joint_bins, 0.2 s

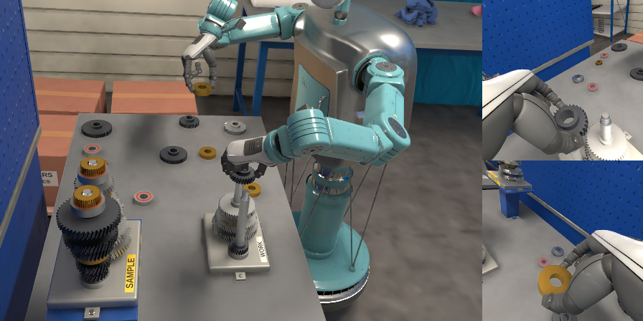R joints 90 10 -52 98 54 -91 70, 541 60 261, -7 42 -91, 98 17 0, 29, tips 15 17 124, 15 76 125, 6 45 63. L joints 97 59 -52 52 105 -92 -19, 573 439 250, -17 -39 -90, -91 41 0, 30, tips 15 -16 125, 14 -76 125, 6 -45 63. Torso joints 218. Base. Camera 956 1228 879, -36 -74 -57, -92 37 10

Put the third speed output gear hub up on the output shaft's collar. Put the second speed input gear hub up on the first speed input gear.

128 128 128 128 128 128 128 37 128 129 128 128 126 127 128 128 128 122 132 130 126 130 129 121 39 128 126 128 128 129 128 128 128 128 128 128 128 128
